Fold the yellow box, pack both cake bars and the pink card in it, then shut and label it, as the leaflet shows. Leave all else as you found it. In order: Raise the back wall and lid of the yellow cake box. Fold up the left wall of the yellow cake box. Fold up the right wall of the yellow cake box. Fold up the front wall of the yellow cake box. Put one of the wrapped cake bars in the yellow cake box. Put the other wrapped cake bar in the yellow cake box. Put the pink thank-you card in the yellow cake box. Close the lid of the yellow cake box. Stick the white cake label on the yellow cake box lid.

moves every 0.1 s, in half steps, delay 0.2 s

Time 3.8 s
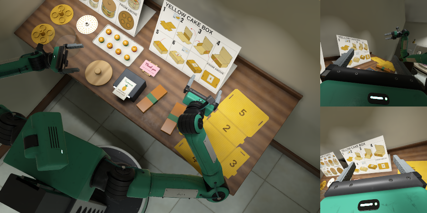C572 R524830384531544584586525455110e535879289 L390853424598481492491498400110e248861399

R418540562481480495500e488500587 L478502529517504534500
R417546557478480491500 L479498539517498536500
R418554550476478489500 L480494545515492534500
R424562545474478490500 L483490549515488532500
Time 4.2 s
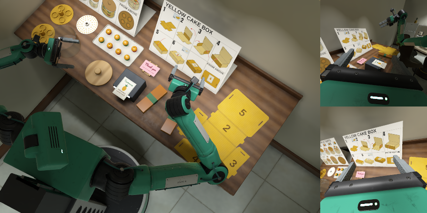C572 R504841401520557580593514466110e534879307 L385853432599510488487509401110e246852398

R429570543475478492500 L483486553515484532500
R433576542476478491500 L485486553513482532500
R440578547483480492500 L491486548513480531500
R447568550489482496500 L498490541513480531500
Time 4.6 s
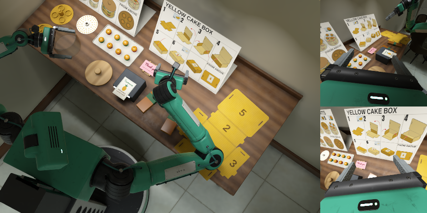C572 R491855410513569571598503478110e529881320 L381851443595531500495516401110e248848400

R455550553498484498500 L505496534509480531500
R464530548502486500500 L514504524507480531500
R481512525 L522516515503480534500
R497502505502498500500 L529526506499480533500
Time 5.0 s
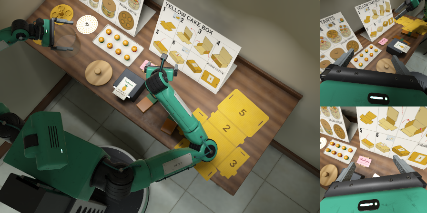C572 R480868423506572569600500491110e524886328 L383851451582554518506523403110e253845407

L534536499494476529500
R501498496 L538540495492472525500
L540540496488470518500
L538536498488468512500e561484544
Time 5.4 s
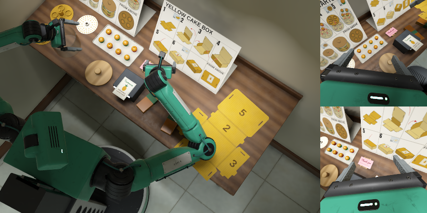C572 R480868423506571570600500491110e523886328 L391859452565571528519521404110e264842418

L536530501489466506500
L533522503490464499500
L531518506491464495500
L530510510493464491500
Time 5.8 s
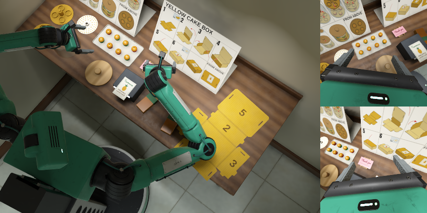C572 R480868423506571570600500491110e523886328 L399866453554575537543513411110e276840426

L530506512494466487500
L526502512494468485500
L522500511494472487500
L518500510496478488500
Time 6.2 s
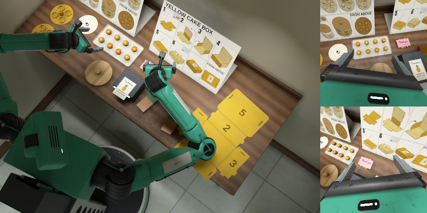C572 R480868423506571570600500491110e523886328 L405867456551572546565503424110e284841430

L509498505499488494500
hold
hold
hold
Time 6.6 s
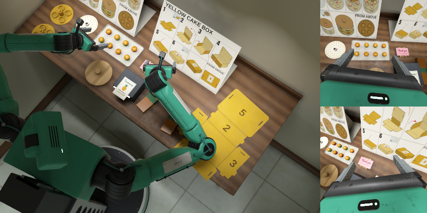C572 R480868423506571570600500491110e523886328 L407867457550571550571500429110e287842432

hold
R500498498
R499496496 L499498496
hold
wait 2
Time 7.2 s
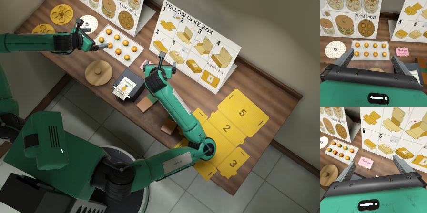C572 R480867422506571570600500491110e523886328 L407867457550571550570500429110e287842432

hold
Re520470487
Re537438476
Re540426472 L499496496
Re534430473
Re529430476
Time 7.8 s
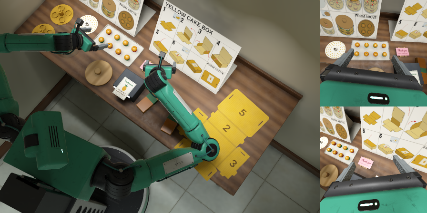C572 R480867422507571570600500491110e530875324 L407867457550571550570500429110e287842432

Re525428478
Re519430479 Le500496498
R499498496e515434480
Re512432482
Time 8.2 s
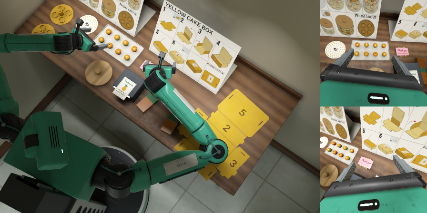C572 R480867423507571570600500491110e535860319 L407867456550571550570500429110e287842432

Re508436487
R498500498498500502500e504438489 Le502510502
Re502432488
R500496498500500500500e501432490 Le500494498
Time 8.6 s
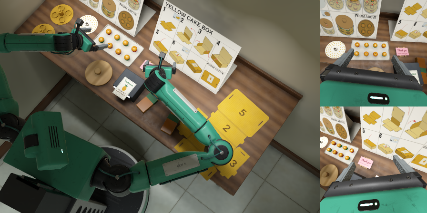C572 R480868422506571570600500491110e537845315 L407867456550571550570500429110e287842432

Re497442492
Re495440493
Re493450495
hold
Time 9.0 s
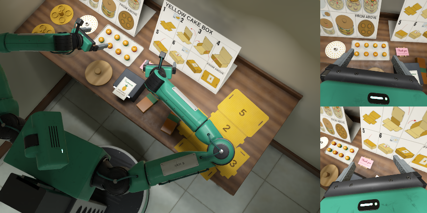C572 R480867422506571570600500491110e537831312 L407867456550571550571500429110e287841432

hold
hold
hold
B498497500
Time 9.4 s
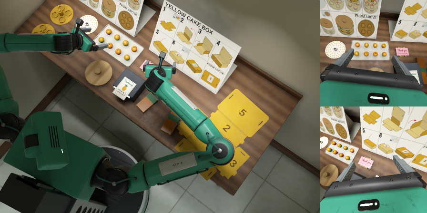C572 R480867422506571570600500491110e536828312 L407867456550571550570500429110e287841432

B493489498
B487479497
B481470495
R505498491 B475461494
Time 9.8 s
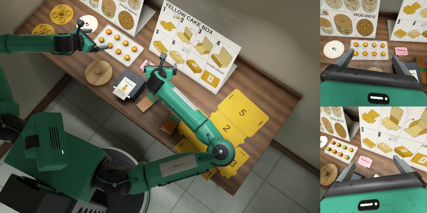C572 R484867416507571570600500491110e539828306 L411867451550571549570500429110e291841428

B470453493
B467449492
B465446491
B466447492
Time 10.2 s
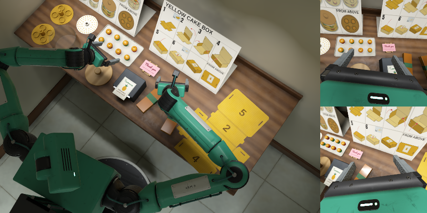C572 R501867392508571570599500488110e552828283 L428867428551571548568500427110e306841410

B466447492
B469452492
B472457493
B478466495
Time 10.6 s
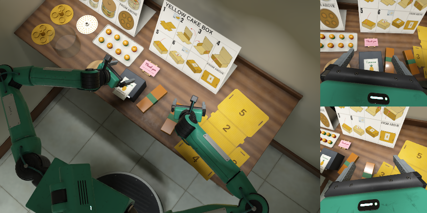C572 R517867366510571570599500486110e565828256 L445867404552571547567500425110e323841389

B484474496
B490484497
hold
hold
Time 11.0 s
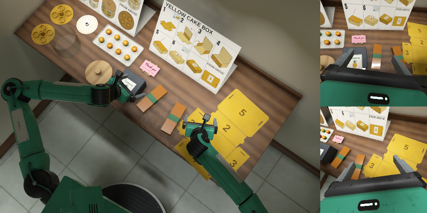C572 R524867355510571570599500485110e572828243 L453867394553571546566500425110e331841378

hold
hold
hold
R525512494500506500500 L526508482500504500500
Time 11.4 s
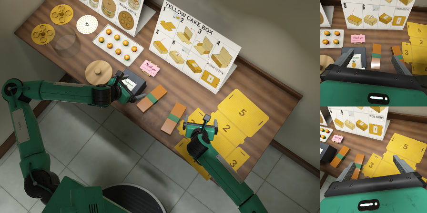C572 R523868356511571569599500485110e572828242 L452867395553571546566500425110e331841378

R552530494500512502494 L553520472500508502496
R574542495503518504500 L573530463499510504500
R588540493503522504494 L584530455499512504500e582504522
R596532492502528502500e506518473 L588528453498514502500
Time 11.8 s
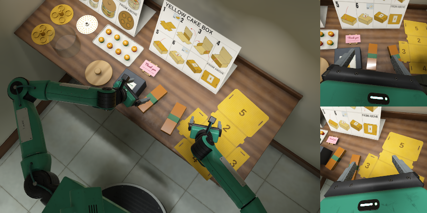C572 R533873355515571569597501477104e574832238 L462871390554572543562500422106e341842381

R594520492502532502494e503510481 L586522453498516502494
R592516495503534504500e502510488 L586520451499518504500
R588522495503534504495 L588514451499518504496
R586536494503532504500 L590510453499520504500
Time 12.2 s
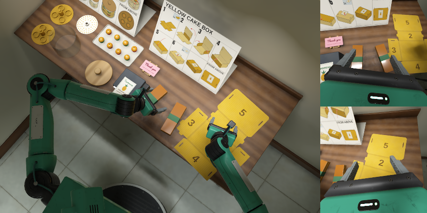C572 R557880354530570564588505453087e575835232 L484878378557575535551501414096e361843384

R582550494501530504496 L590508453499522504497
R572562496500528502500 L588510451499522504500
R562568495502524502497e500524512 L586514451499522504496e589504487
R550562495502520502500e500522512 L584522453497522505500e583510484
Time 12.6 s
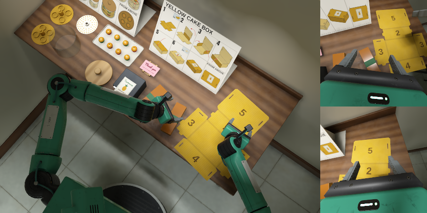C572 R573890353541571558577508436083e575841232 L502880369558577526538502408093e381844383

R540548496502516500500e500518512 L582530456498522502496e582518482
R520528497500510500500 L579542456498520502500e577524477
L573550459499520504497
L571554459499520504500
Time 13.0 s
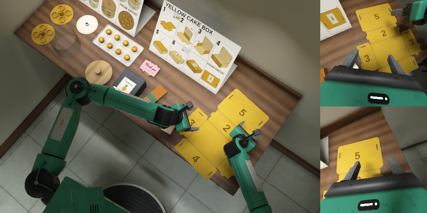C572 R582902352547571553568509427080e575844233 L523889358558580513521501402082e399847378

L567556462498518502500
R498496500 L558552467498516502500
L547542475498512502500
L524522486
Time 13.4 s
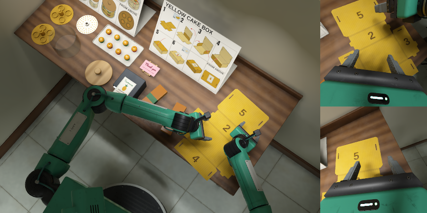C572 R582901352547571553568509427080e575844233 L536900351557582505508501400082e414854371

L505506493500502500497
L496498499500500498497
hold
L498498500500500500500
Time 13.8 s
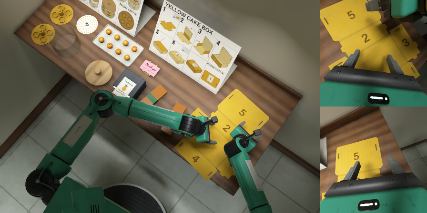C572 R582901352547571553568509427080e575844233 L540903349557582503506500400079e418856369

hold
hold
R498498498
hold
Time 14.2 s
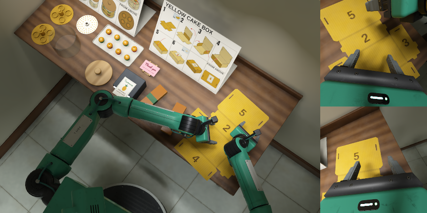C572 R582901352547571553568509428080e575844233 L540903349557582503506500400079e418856369

hold
hold
R496496499 L496496501
hold
R496496501
L496498499
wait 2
R515510520496500503500 L492524501
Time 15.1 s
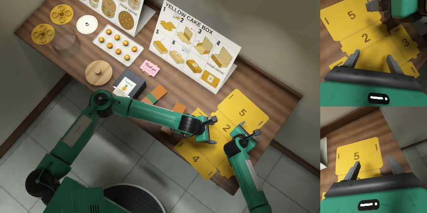C572 R582901352547571553568509427080e575844233 L539903349557582503506500400079e417856369

R535526543493498505500 L484552502
R545538562489498508500 L484562504500498498500
R550540565487498508500e486510581 L486558504
R540538555491498505500e482508573 L490546501
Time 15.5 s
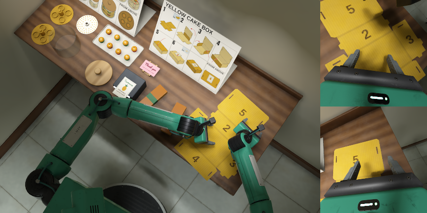C572 R588907361544575549569508428080e574846242 L537912350557582504506500400079e415861370

R530534538494498503500 L494534499
R515534520496500503500 L496532499
R503532508
R493518509
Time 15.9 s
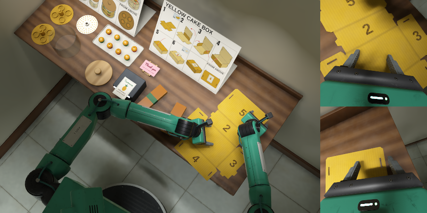C572 R595915369540580545569506428080e571848254 L537916350560580504507500400079e414864370

R488514512
R484514516500498502500
R481514519
R483510519
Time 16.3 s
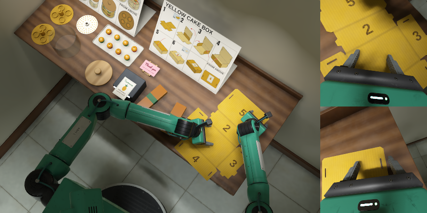C572 R595916370543579544568503427082e570849256 L537916350560580504507500400079e414864370

R486504514
R491496509
R491486505
R489466506
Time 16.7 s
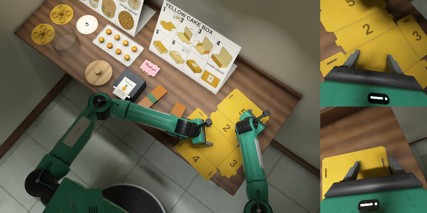C572 R594916371542580543569503427081e570849257 L537916350560580505507500400079e414864370

R486448504
R484442500
R484446498e503474490
R481452497
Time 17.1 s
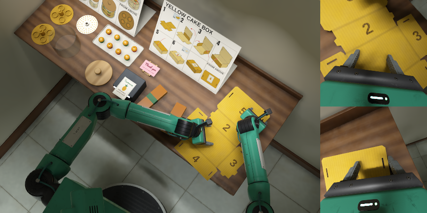C572 R593906370541580544569505428081e571845255 L537916351560580505508500400079e414864370

R481458497
R484468498
R484472498
R484474498
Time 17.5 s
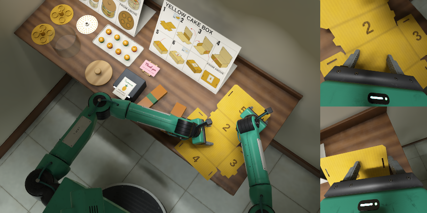C572 R591899369541580544569505428081e571841252 L537916351560580505508500400079e414864370

R483474496
R483476496
R485478496
R501488490
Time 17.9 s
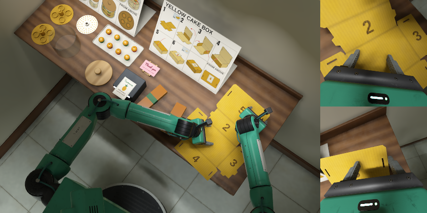C572 R588894368541580545569505428080e572840251 L537916351560580505508500400079e414864370

R514504482
R505526477504500497500
R488548475509500495500
R474564473513500492500e508528471
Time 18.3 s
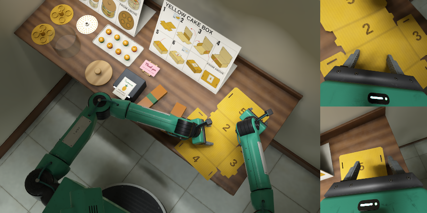C572 R589896364542578547569506428080e573840247 L537916351560580505508500400079e414864370

R471570470513502492500e506528475
R474566473509502493500
R479556481507500495500
R484544490504500497500
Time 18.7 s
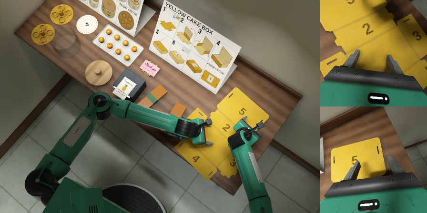C572 R584911358546571553569508428080e574847241 L537916351560580505508500400079e414864370

R491532495
R496518499
hold
hold
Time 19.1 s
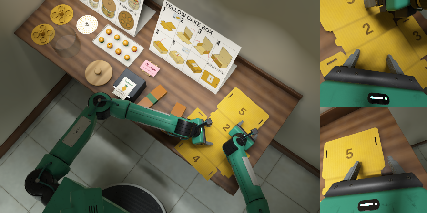C572 R582915357548570554569508428080e574850240 L537916351560580505508500400079e414864370

R491508509
R486504518499498504500
R485502520501496504500
R486500518
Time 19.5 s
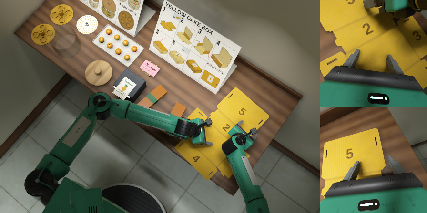C572 R582915358548570553569507428081e574850242 L537916351560580505508500400079e414864370

R493492509505498507500
R495484507510496513500
R493472505512492516500e504488473 Le509514493
R492462503515488518500
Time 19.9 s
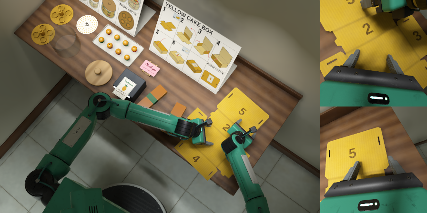C572 R581913359543571556570513429081e574850241 L537916351559580505508500400079e414864370

R490456499513486518500
R485454496510482515500
R483454492510478513500
R480456491508474511500
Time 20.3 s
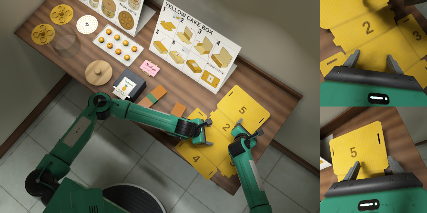C572 R579905357528571565574527438081e575847232 L537916351559580505508500400079e414864370

R476456487505472509500
R474458486507470507500
R473462484507468505500
R473464480506466501500e499490464
